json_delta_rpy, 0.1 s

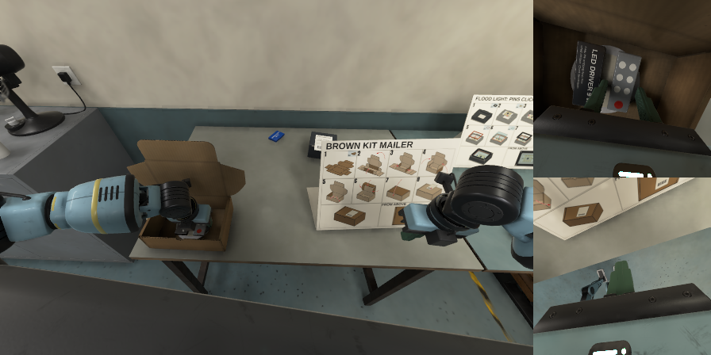R 393 -298 973, 18 0 -98, 0 -100 0, 0. L 432 274 833, 25 2 -97, 9 -100 0, 50. Base. Head 8 47. Camera 124 11 1418, 68 9 -73, 13 -99 0

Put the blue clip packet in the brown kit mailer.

{"left": {"position": {"x": -1.9, "y": -0.2, "z": 14.9}}}
